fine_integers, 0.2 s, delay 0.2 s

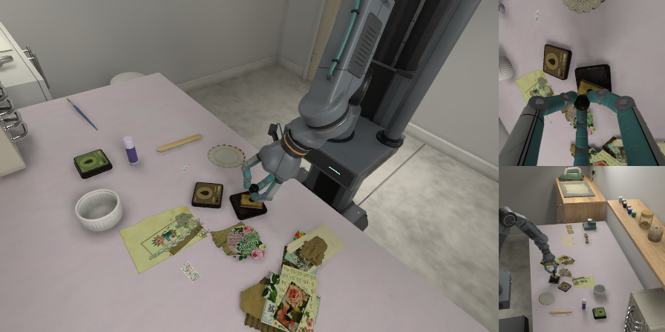R 503 76 76, 30 -30 -91, -43 80 -41, 18, tips 0 -16 146, 15 9 146, -15 9 146. Camera 839 361 570, -53 -49 -69, -74 67 9
50323,7572,7620,-7373,27775,-5509,1821,0,-1597,14561,1510,899,14567,-1540,885,14586

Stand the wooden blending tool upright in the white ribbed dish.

51979,6427,12530,-7621,27674,-5494,321,0,-548,14106,138,52,13808,-155,61,13813
